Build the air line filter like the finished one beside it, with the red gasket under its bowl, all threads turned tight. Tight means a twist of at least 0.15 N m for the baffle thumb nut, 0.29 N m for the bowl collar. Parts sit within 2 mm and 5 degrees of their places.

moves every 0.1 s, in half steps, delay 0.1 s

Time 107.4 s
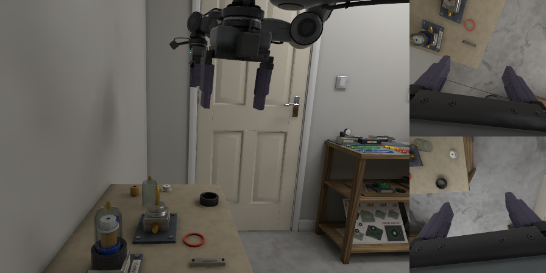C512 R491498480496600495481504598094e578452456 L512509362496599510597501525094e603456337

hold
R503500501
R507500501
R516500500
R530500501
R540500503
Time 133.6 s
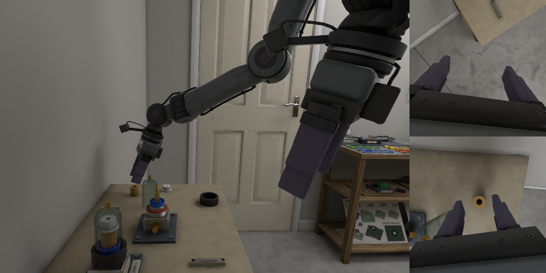C512 R446574434465593487467501594050e541482413 L530526319480597515562500579094e620469272

R500506500
R500502500
hold
hold
R500506500
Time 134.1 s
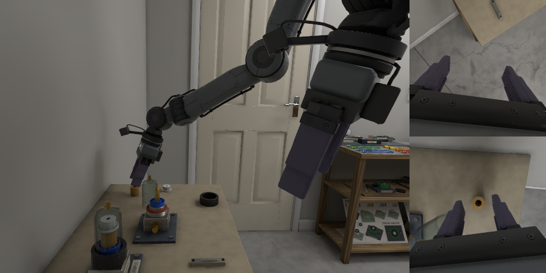C512 R446575434465593487467500594050e539481414 L530526319480597515562500579094e620469272

R499516498
R497526499501500502500
R497534499501500502472
R497526499
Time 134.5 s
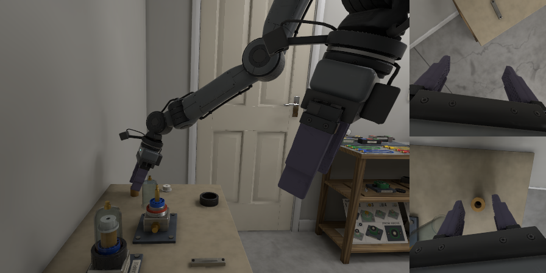C512 R446580434464593488467500594050e537481415 L530526319480597515562500579094e620469272

R498512501
hold
hold
hold
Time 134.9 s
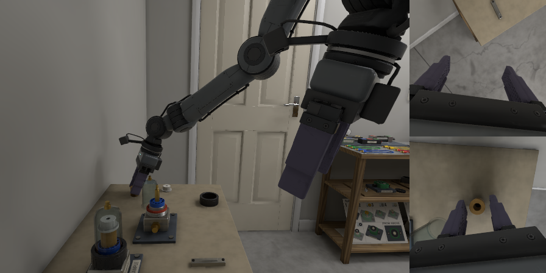C512 R445583434464593488467500594034e535479416 L530526319480597515562500579094e620469272

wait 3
R500500500500500500496
hold
hold
R500496500
R501486497
R503464494
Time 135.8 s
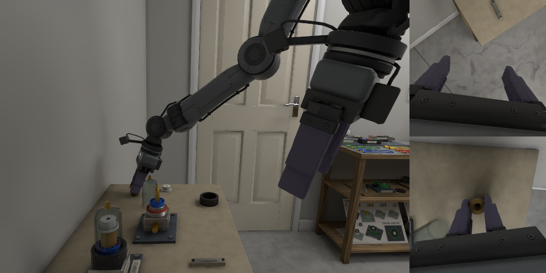C512 R445582434464593488467500594025e535480416 L530526319480597515562500579094e620469272

R506444490e546516475
R512428480e552516466
R518418470500498500500e555512456
R525424454e556508453
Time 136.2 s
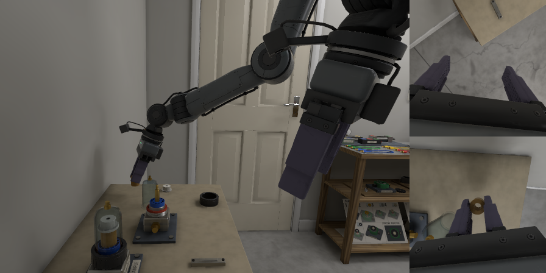C512 R447571431464593488467499594025e544483410 L530526319480597515562500579094e620469272

R531436444e557506455
R538456433e561502457
R544472423500498500500e563500465
R548482417e566498479
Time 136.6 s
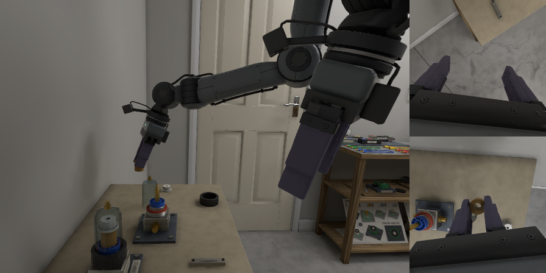C512 R454556419464593488466499594025e557484400 L530526319480597515562500579094e620469272

R548486417500498500500e567498493
R546486418e564498504
R547486419e556496506
R542492427498498501500
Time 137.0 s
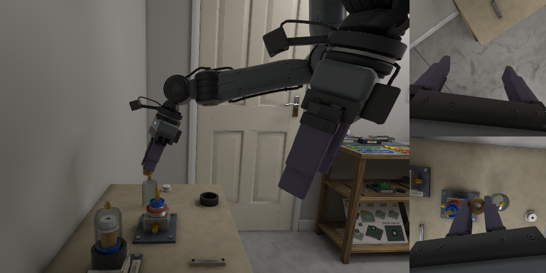C512 R464552401464593488465499594025e572484398 L530526319480597515562500579094e620469272

R534500438
R520502462
R509504484
hold
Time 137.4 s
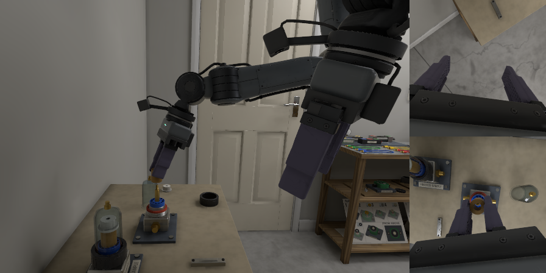C512 R472552387464592487464499593025e580482398 L530526319480597515562500579094e620469272

hold
hold
R499502503
R499508503
R500516500
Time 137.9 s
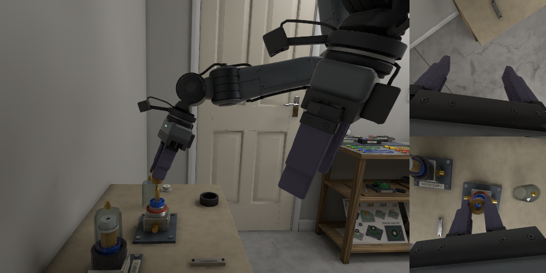C512 R472552387464592487464500593025e580482398 L530526319480597515562500579094e620469272

R500524500
R500528500
R500532500
R500534500
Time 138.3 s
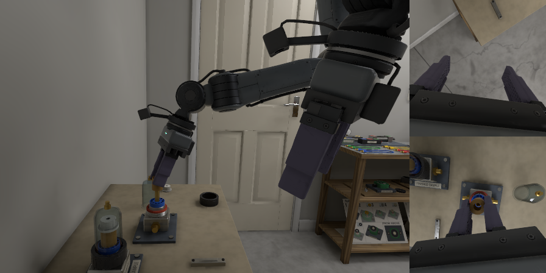C512 R472557387464592487464500593025e579482397 L530526319480597515562500579094e620469272

R500530500
R501520502
R501510502
hold
